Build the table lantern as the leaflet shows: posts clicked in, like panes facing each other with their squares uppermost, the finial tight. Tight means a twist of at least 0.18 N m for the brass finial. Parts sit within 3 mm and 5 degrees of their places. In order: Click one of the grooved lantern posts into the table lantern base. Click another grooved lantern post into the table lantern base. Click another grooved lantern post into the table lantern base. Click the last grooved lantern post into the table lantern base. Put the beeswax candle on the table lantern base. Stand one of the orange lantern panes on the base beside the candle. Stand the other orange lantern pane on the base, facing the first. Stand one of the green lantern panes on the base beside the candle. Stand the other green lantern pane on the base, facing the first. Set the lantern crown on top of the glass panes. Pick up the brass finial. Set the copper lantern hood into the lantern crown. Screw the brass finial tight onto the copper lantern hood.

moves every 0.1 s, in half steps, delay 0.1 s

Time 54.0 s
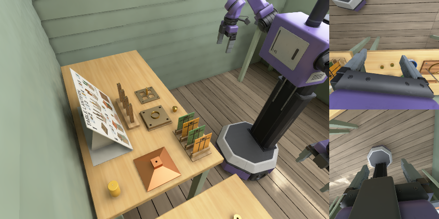C546 R585626494500600500474500597094e614560572 L624646319500600500526500403094e652552388

hold
R500494500 L500494500
R500482500e500482500 L500482500e500482500
R500464500e500464500 L500464500e500464500
R500446500e500448500 L500446500e501448502
R501438502e503446501 L501438502e502444504
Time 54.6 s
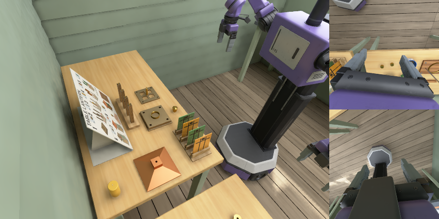C546 R585623494500600500474500597094e614558572 L624643319500600500526500403094e652549388

R500440500e503446501 L501440502e504446503
R500446500e502448499 L500446500e501448502
R500452500e500450500 L500450500e500450500
R500452500e500450500 L500452500e499450498
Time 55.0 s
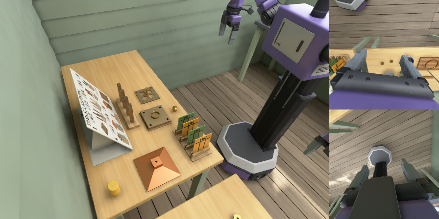C546 R585613494500600500474500597094e614548572 L624633319500600500526500403094e652539389

R500460500e498452501 L500460500e498452496
R500474500e496466500 L500474500e495466496
hold
hold
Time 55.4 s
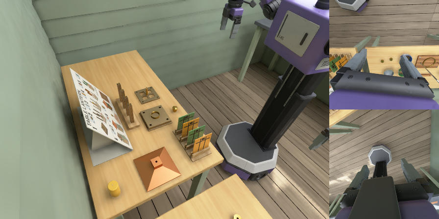C546 R585606494500600500474500597094e614540572 L624625319500600500526500403094e652531388

R500500500
hold
hold
hold
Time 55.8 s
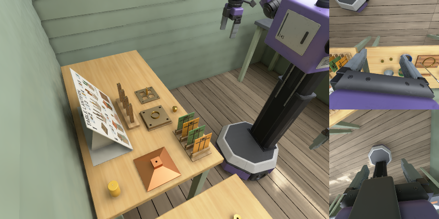C546 R585606494500600500474500597094e614540572 L624625319500600500526500403094e651531388

B504500499
L500500500 B511500497
B522500495
B532500492
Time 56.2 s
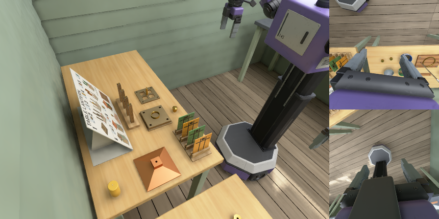C546 R585605494499600500475500597094e612540572 L623625319500600500525500403094e650531388

B542500490
B551499487
B558499485
B564499485
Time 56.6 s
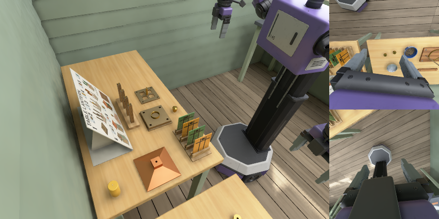C546 R569605492500600500477500597094e600540570 L603625317500600500523500403094e632531385

B569499485
B573499483
B575499482
B575499483
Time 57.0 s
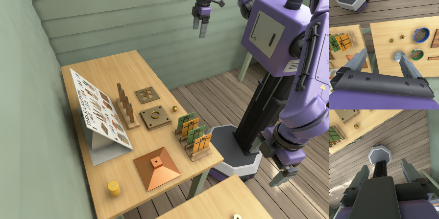C546 R544605492500600500482500598094e577540568 L570625315500600500518500402094e602531381

B574499482
B571499482
B567499484
B561499485
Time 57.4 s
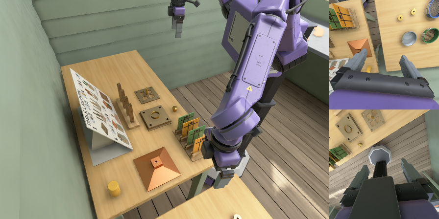C546 R515606492500600500486500599094e553540566 L532625314500600500514500401094e568531379

B555499487
B547499489
B538500492
B527500495
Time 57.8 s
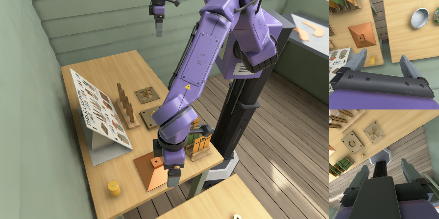C546 R493606493500600500490500600094e535540566 L504626315500600500510500400094e542531378

B517500496
hold
hold
hold
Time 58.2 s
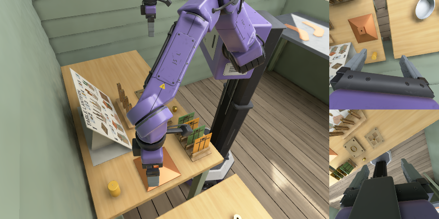C546 R486606494500600500492500600094e528540566 L494626315500600500509500400094e533531378

hold
hold
hold
hold
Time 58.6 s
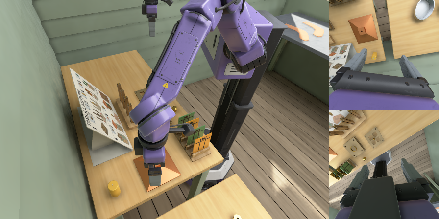C546 R487605494500600500491500600094e528540566 L495625315500600500509500400094e533531378

hold
L501500506500502500460
L490510535500512500460
L476522572500524500466
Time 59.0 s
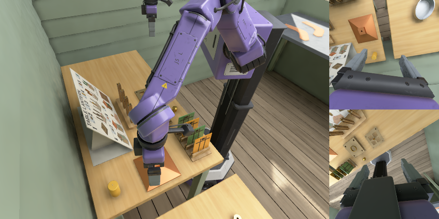C546 R487605494500600500491500600094e528540566 L495625315500600500508500400076e533531378

L465532603500534500500
L461534621500540500500
L461536626500542500500e491492559
L461536626500542500500e491496559
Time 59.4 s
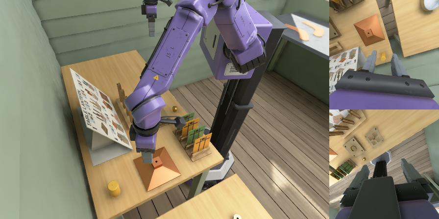C546 R486606494500600500491500600094e528540566 L490630330500600500491500400042e533529386

L462538623500542500500e489500556
L460538624500542500500e491502550
L461538626502544499500e488506550
L461538626503544501500e487510548
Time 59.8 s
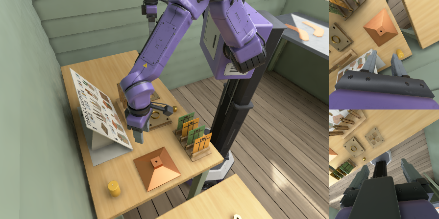C546 R487606494500600500491500600094e528540566 L482637352500600499466499406042e531529396

L461538626503542501500e485512547
L460536624501542502500
L460536624500542500500
L459538625500542500500
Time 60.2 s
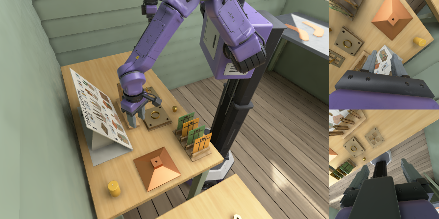C546 R487605494500600500491500600094e528540566 L475643374500600500442500418042e528531405

L459538625502542499500e480526529
L460538624503542501500e479526516
L462534619501540502500e479526507
L466532609501536502500e476528506
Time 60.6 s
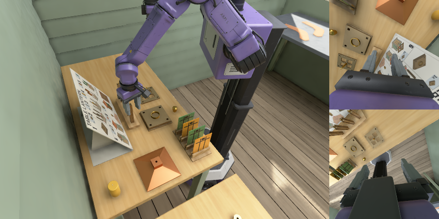C546 R487606494500600500491500600094e528540566 L468650396501600500423500436042e524535411

L469528594501532502500e477526503
L476524577501526502500e478524498
L483514548501516502500
L492506523
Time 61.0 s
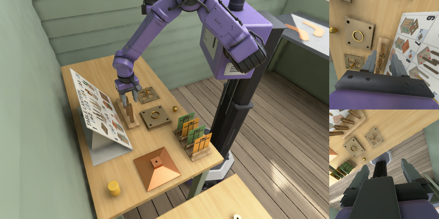C546 R487605494500600500491500600094e528540566 L463656414500600499412500453042e520540412

hold
hold
hold
L499522498
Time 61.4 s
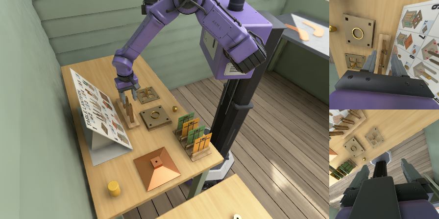C546 R487606494500600500491500600094e528540566 L461656417500600500410500456042e520541412

L499544498
L499558498
L500554500
L500542500
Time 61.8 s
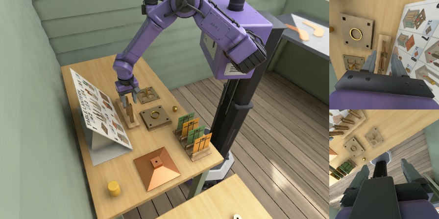C546 R487606494500600500491500600094e528540566 L461662416500600500410500456042e517544412

L500532500500500500500
L500518500
hold
hold
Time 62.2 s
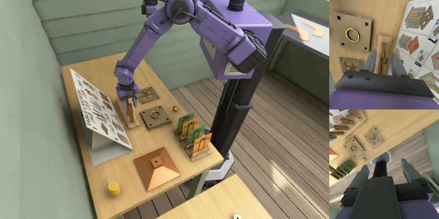C546 R487606494500600500491500600094e528540566 L461669416500600500410500456042e514549412

L502500499500500500460
L502498499500500500460
L502498499500500500466
L500498500
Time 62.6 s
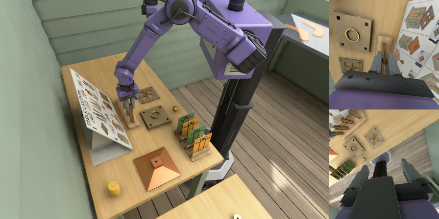C546 R487606494500600500491500600094e528540566 L461669416500600500410500456017e514549412

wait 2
L500472500
L507444501
L536426503
L575432507
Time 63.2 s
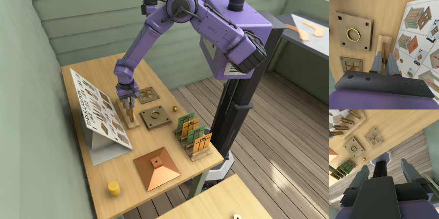C546 R486606494500600500491500600094e528540566 L461665416500600500410500456018e516546412

L608450510
L624466510
L631484511501502497500
L631496511
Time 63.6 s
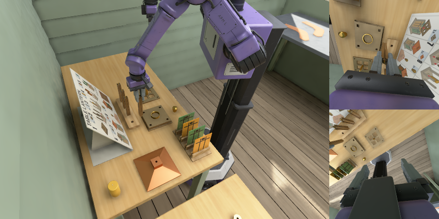C546 R487606494500600500491500600094e528540566 L477655418499600500410499456018e527533413

L624508510
L614516509
L598524508
L579524507500502500500
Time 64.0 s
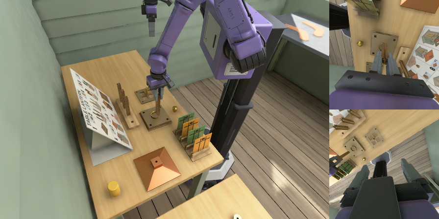C546 R487606494500600500491500600094e528540566 L498656420500600500410500456018e536526414

L548518504
L522508502
hold
hold
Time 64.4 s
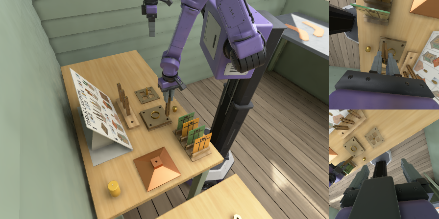C546 R487606494500600500491500600094e528540566 L509659421499600500410499457018e538525415

hold
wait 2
L500510500
L502522499
L502528499
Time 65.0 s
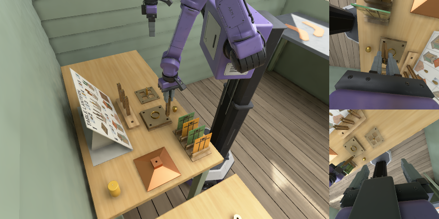C546 R487605494500600500491500600094e528540566 L509660421500600500410500457018e537525415

L499526498
L500522500
L500518500
L502516499
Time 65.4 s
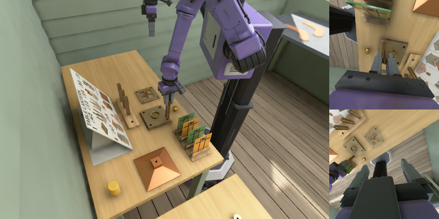C546 R486606494500600500491500600094e528540566 L509665421500600500410500457018e533529416

L500514500
L500510500
hold
L500500500
